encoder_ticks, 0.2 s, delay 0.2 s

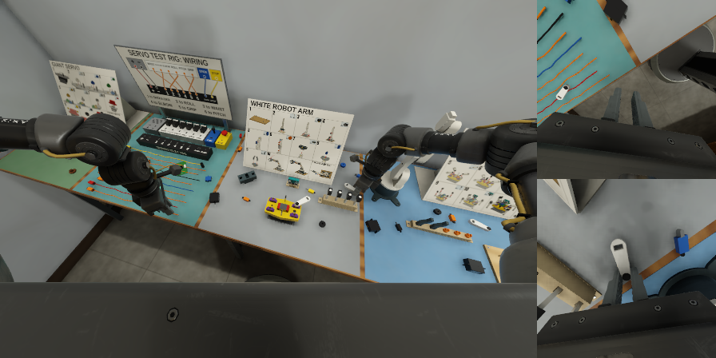R joints 83 43 -118 85 -57 -2 -94, 523 -382 816, 0 0 -100, 73 -69 0, 16. L joints 101 51 -119 133 -70 -8 106, 378 325 947, 0 0 -100, -89 -46 0, 19. Torso joints 792. Base. Head 0 55. Camera 123 0 1477, 57 0 -82, 0 -100 0
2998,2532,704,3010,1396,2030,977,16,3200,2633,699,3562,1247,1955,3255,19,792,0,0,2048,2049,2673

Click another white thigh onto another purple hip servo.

3102,2561,735,3128,1295,2047,1023,0,3199,2634,699,3561,1247,1955,3254,19,792,0,0,2048,2049,2673
